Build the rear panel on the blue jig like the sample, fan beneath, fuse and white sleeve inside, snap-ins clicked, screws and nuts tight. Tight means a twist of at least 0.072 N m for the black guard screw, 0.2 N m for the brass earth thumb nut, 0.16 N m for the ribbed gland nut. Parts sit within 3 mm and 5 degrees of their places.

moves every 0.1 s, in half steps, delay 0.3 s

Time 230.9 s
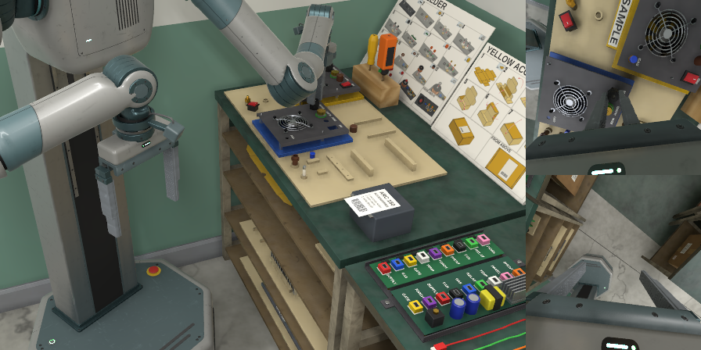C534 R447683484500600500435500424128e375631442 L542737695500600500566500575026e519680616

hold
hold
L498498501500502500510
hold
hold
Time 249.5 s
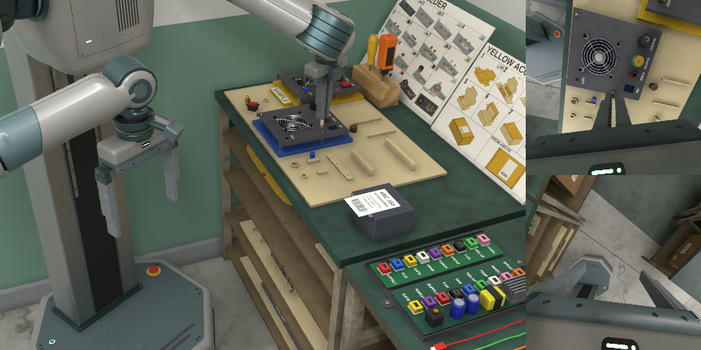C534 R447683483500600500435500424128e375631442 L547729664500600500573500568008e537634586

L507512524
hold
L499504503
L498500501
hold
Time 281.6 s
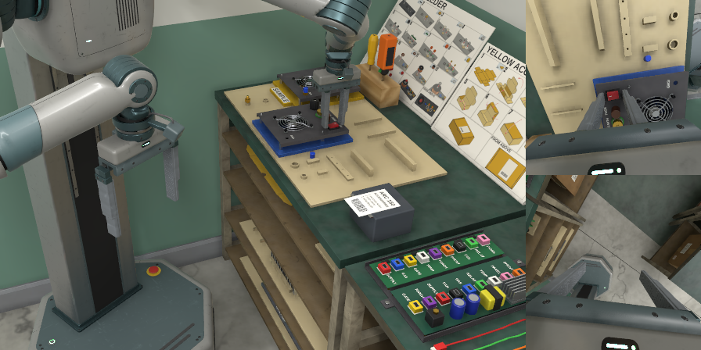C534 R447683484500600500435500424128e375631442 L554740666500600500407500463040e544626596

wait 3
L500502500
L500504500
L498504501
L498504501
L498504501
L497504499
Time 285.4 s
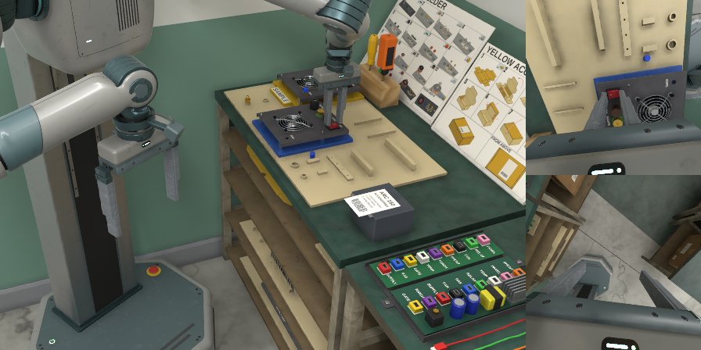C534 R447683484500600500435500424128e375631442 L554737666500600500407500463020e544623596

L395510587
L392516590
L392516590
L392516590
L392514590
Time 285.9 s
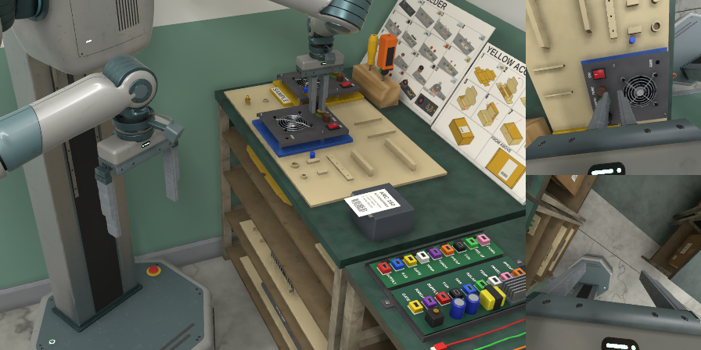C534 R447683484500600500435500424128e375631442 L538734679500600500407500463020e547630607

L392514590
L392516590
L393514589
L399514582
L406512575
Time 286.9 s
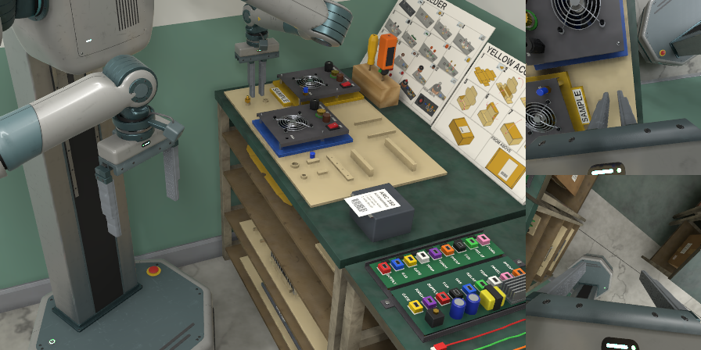C534 R447683484500600500435500424128e375631442 L495741715500600500407500463020e541655649

hold
hold
hold
L497506499
L497516499
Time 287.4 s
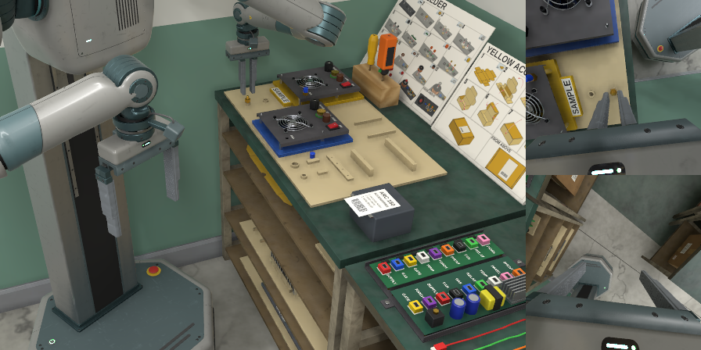C534 R447683484500600500435500424128e375631442 L490742719500600500407500463020e539657653

L497524499
L497528499
L497520499
hold
hold
hold
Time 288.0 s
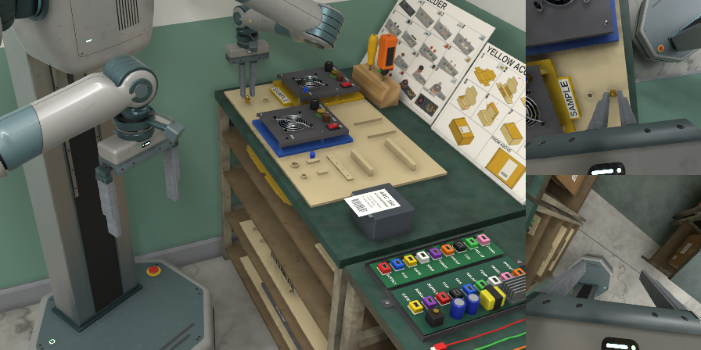C534 R447683484500600500435500424128e375631442 L490746719500600500407500463020e538659653

L500500500500500500480
hold
hold
hold
hold
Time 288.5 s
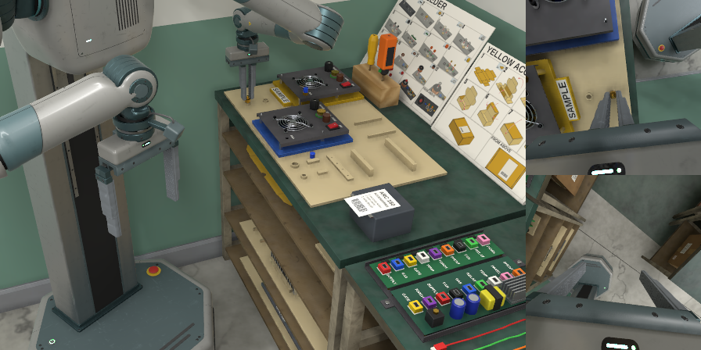C534 R447683484500600500435500424128e375631442 L490747719500600500407500463008e538659652

hold
L497486499
L501472497
L507456481
L517448457
L532452418
L545460388
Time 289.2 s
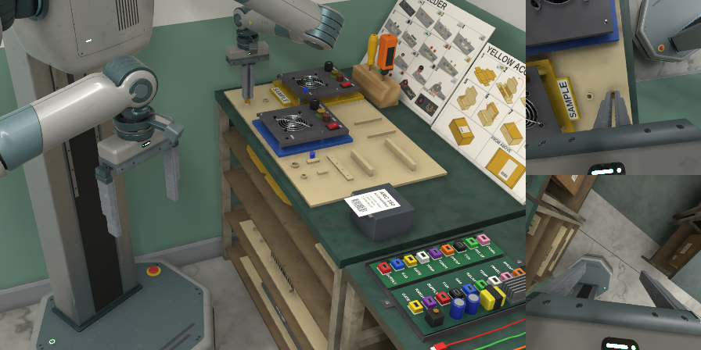C534 R447683484500600500435500424128e375631442 L491744718500600500407500463007e539657652

L553468368
L557472363
L557474363
L557480363
L557486363
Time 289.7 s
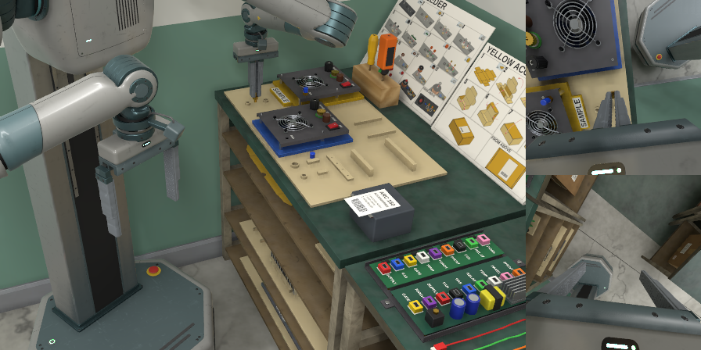C534 R447683483500600500435500424128e375631442 L499735698500600501407500463007e545646627

L558492364
L556496371
L551500382499502498500e447452364
L539506404e435488375
L529514428e432518396
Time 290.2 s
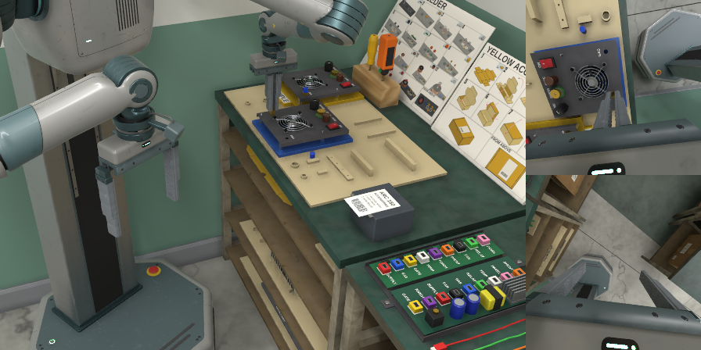C534 R447683483500600500435500424128e375631442 L512732668500600500407500463007e543629595

L517518457e448528434
L508520480e464532464
Le480522485
hold
hold
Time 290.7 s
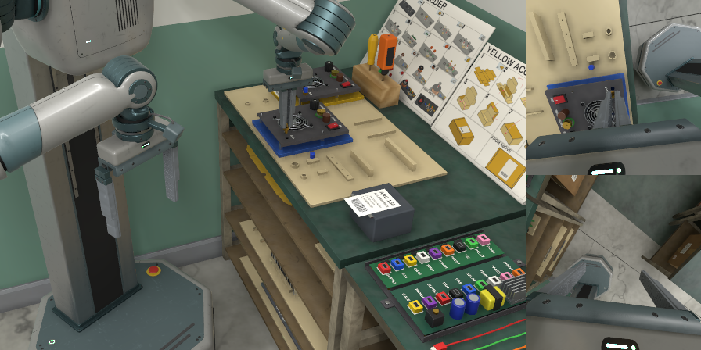C534 R447683483500600500435500424128e375631442 L519734651500600500407500464007e531631576

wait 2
L499500503
L499502503
L498504504
L498508504e493512497
L499512503e489518495
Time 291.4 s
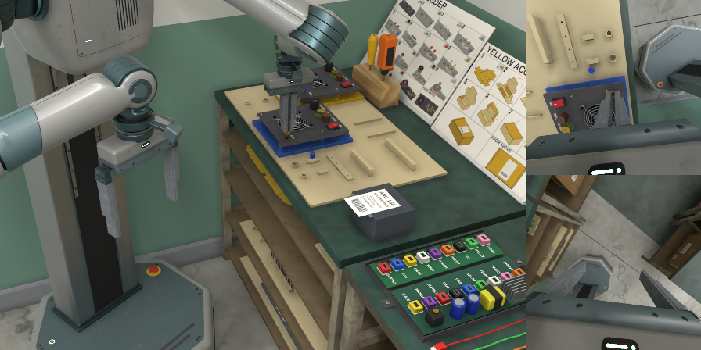C534 R447683483500600500435500424128e375631442 L520736650500600500407500464007e530632575

L498514501e488518493
L498512501500498500500e488516493
L498510501e484520491
L499508503e482522488
L499506503e484518491
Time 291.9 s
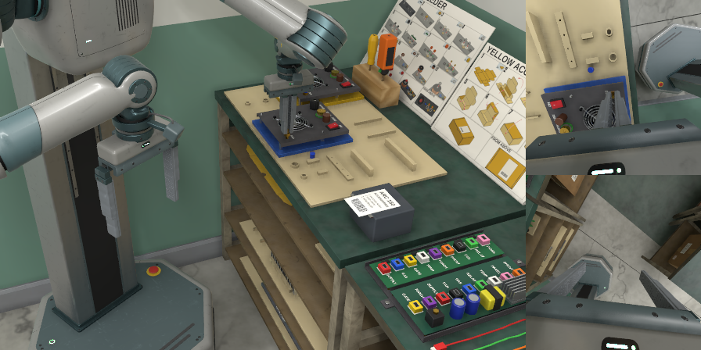C534 R447683483500600500435500424128e375631442 L519738651500600500407500464007e528636575

L498504501
L498504501
L498504501
L498500501
hold
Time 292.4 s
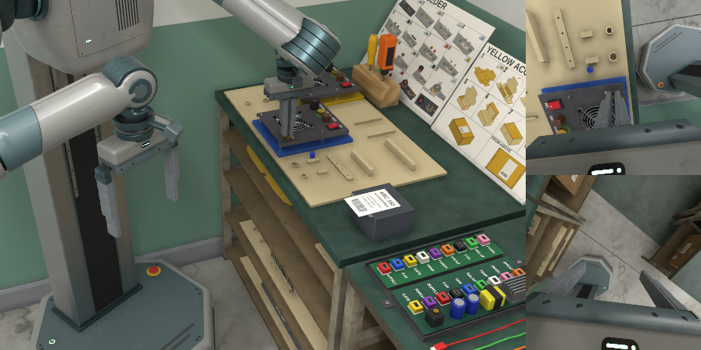C534 R447683483500600500435500424128e375631442 L520740651500600500407500463007e526639574

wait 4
L499506503
L499512503
L499518503e489518498
L499522503e480528492
L498524501e473534489
L498524501e473534489
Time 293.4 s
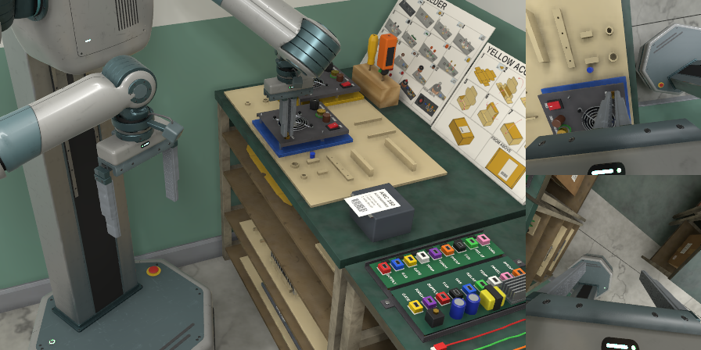C534 R447683483500600500435500424128e375631442 L520740651500600500407500463007e526639574

Le480526492
L498522501
hold
hold
L498514501
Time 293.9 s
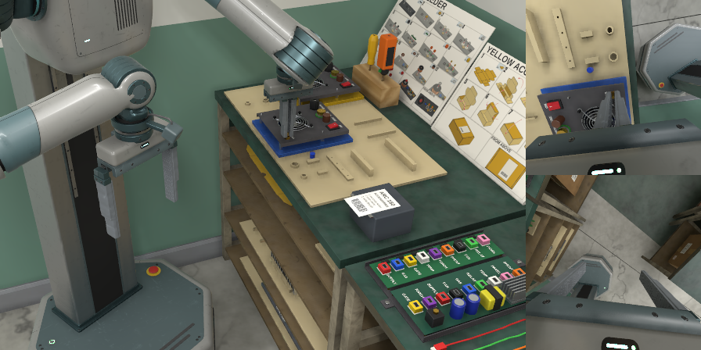C534 R447683483500600500435500424128e375631443 L520740651501600500407501463007e523643572

L498506501
L498502501
L498500501498502501510
L498500501500502500509
hold
L498500504500500500500
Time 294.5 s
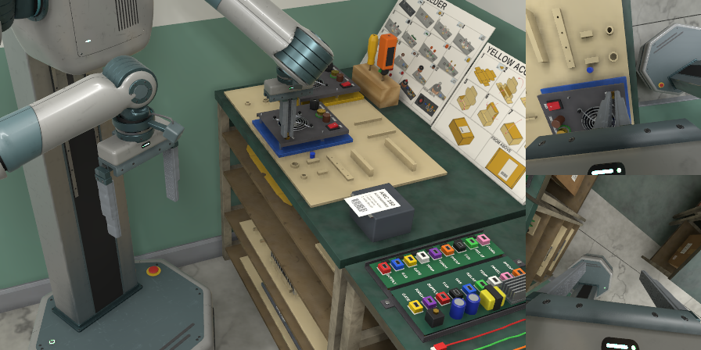C534 R447683483500600500435500424128e375631442 L520740651500600500407500463013e522643572

L499498503
L499484503
L503472501500500500511
L522466490
L544474475
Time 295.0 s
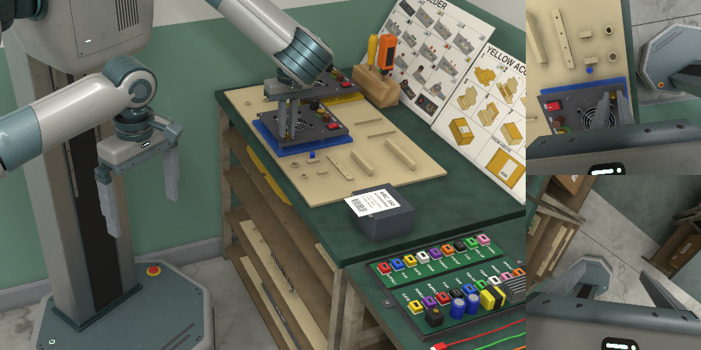C534 R447683483500600500435500424128e375631442 L520740651500600500407500464016e523643572

L570502460
L581530453
L573550458
L556552469
L532542483
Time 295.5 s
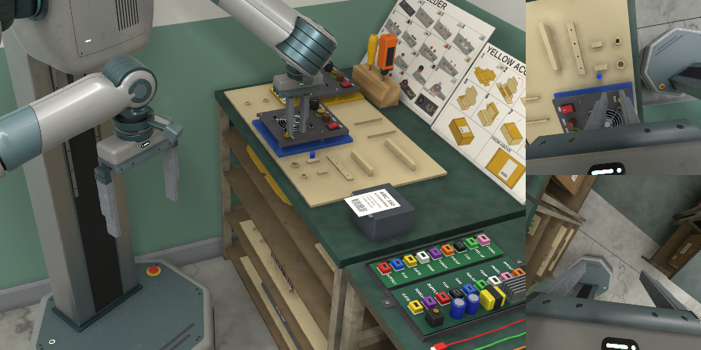C534 R447683483500600500435500424128e375631442 L529737645500600500407500464027e523636569

L519528492
L506514498
hold
L498502501
hold
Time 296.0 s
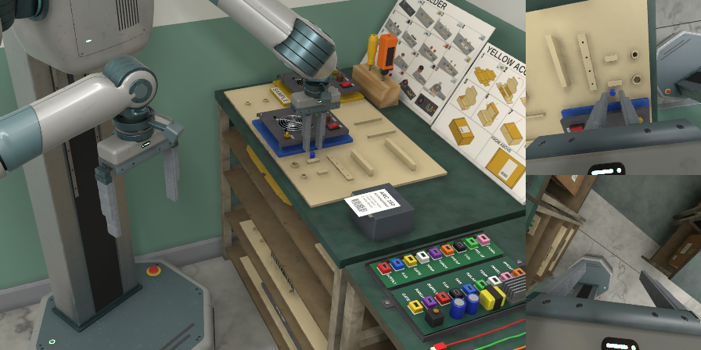C534 R447683483500600500435500424128e375631442 L538746640500600500407500464027e522637568

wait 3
L499500503
hold
hold
L499506503
L499514503
L499522503
L499522503
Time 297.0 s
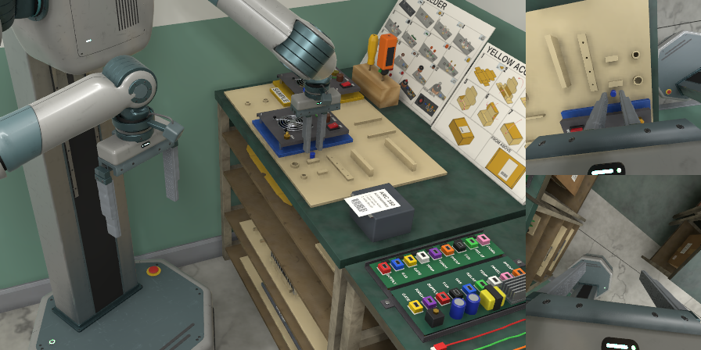C534 R447683483500600500435500424128e375631442 L538746640500600500407500464027e522638568

L498520501
L498514501
L498508501
hold
hold
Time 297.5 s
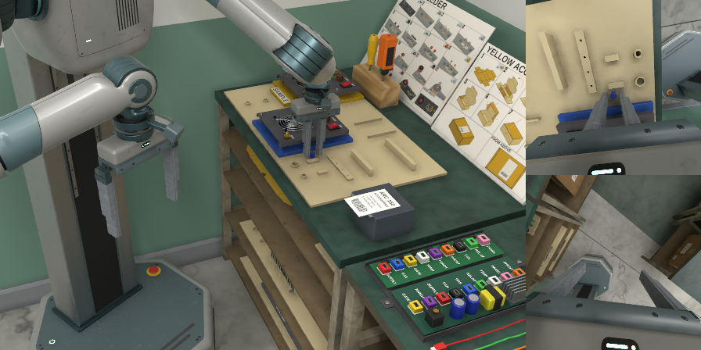C534 R447683483500600500435500424128e375631442 L538751641500600500407500464027e521641570

L499500503500500500473
hold
hold
hold
L500498500
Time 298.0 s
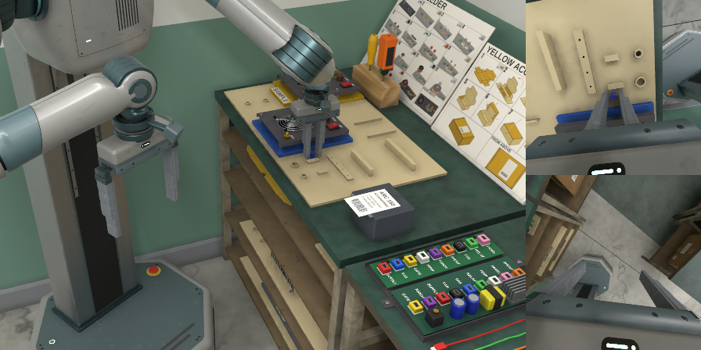C534 R447683483500600500435500424128e375631442 L538751641500600500407500464014e521641570

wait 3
L498492501
L497482502
L492462506
L482448512
L461436524
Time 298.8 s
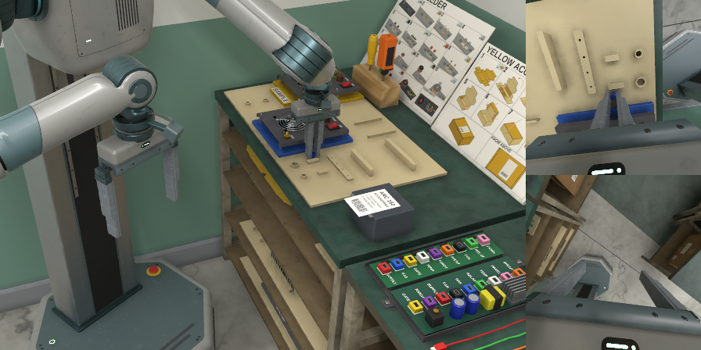C534 R447683483500600500435500424128e375631442 L538751640500600500407500464014e521641569

L441434535
L430440542
L430450542
L438470537
L451488528
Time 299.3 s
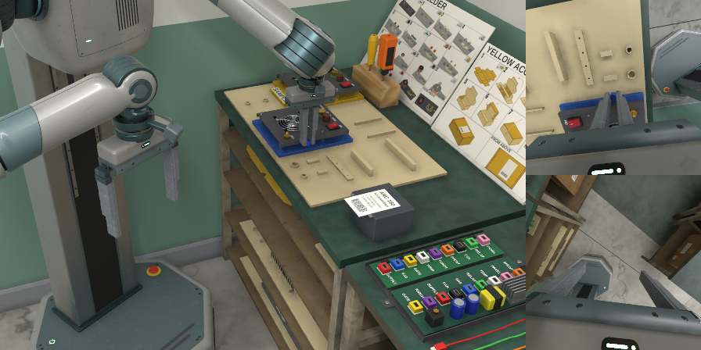C534 R447683483500600500435500424128e375631442 L531739644500600500407500464014e523637569

L469504518
L482508509
L493508504
hold
hold
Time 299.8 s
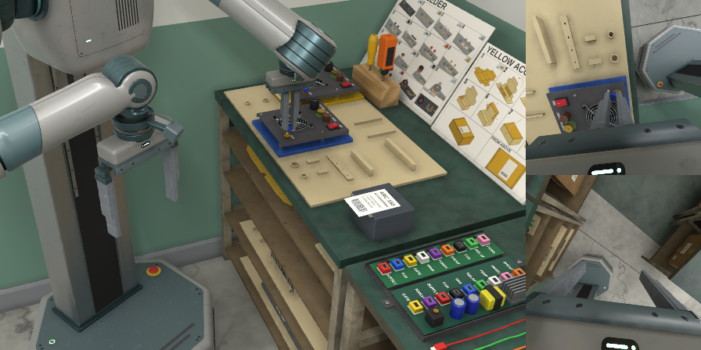C534 R447683483500600500435500424128e375631442 L520735651500600500407500464014e524640571

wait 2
L501500502
L500502500
L500506500
L498510501
L499512503
L499514503
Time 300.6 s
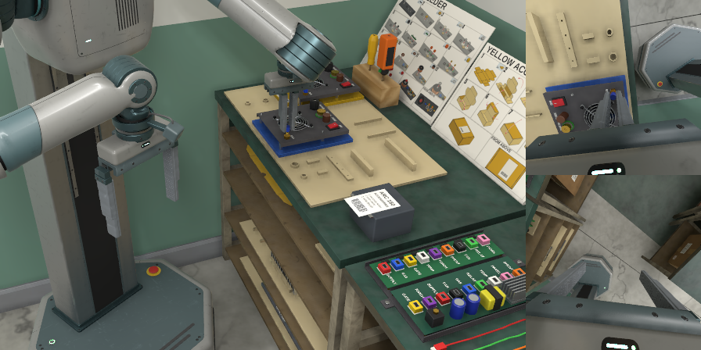C534 R447683483500600500435500424128e375631442 L520736651500600500407500464014e523641571

L498510501
L498508501
L498506501
hold
L499504503
